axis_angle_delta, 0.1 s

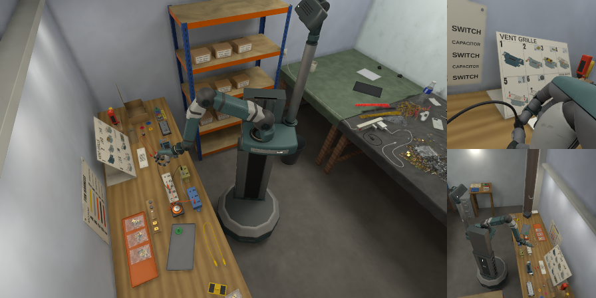R 174 -611 163, 43 -37 -82, -39 -90 20, 2, tips 18 34 106, 18 57 109, 7 44 63. Base. Camera 1029 -130 1311, -66 -6 -75, -9 100 0

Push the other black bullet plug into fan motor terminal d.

position: 0.3 1.9 -1.3; rotation: 0.05 -0.85 -0.53 9.4; gripper: 0.0; thumb: 0.0 0.7 -0.3; index: 0.2 -0.9 -0.5; middle: 0.0 0.0 0.0
base: 0.0 0.0 0.0
